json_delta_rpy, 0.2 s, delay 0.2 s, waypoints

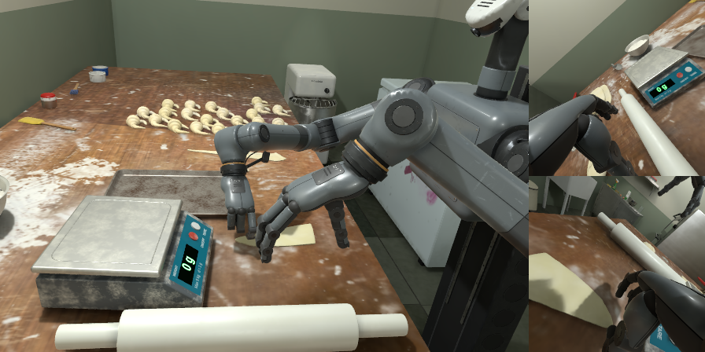R 578 -16 34, 0 0 -100, -11 99 0, 31, tips 17 14 109, 27 79 111, 6 44 75, -13 40 66. L 519 331 251, 0 0 -100, -100 0 0, 96, tips 17 13 122, 29 -106 123, 6 -107 125, -18 -107 121. Camera 656 805 590, -13 -89 -44, -99 11 7

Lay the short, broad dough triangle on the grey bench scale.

{"right": {"position": {"x": 0.3, "y": -4.3, "z": -31.5}, "thumb": {"thumb_x": 0.0, "thumb_y": 0.3, "thumb_z": -0.1}, "index": {"index_x": -0.3, "index_y": 0.2, "index_z": 0.0}, "middle": {"middle_x": 0.0, "middle_y": 0.0, "middle_z": -0.4}, "ring": {"ring_x": 0.0, "ring_y": 0.0, "ring_z": 0.1}}, "left": {"position": {"x": 0.7, "y": -0.3, "z": -0.2}}}
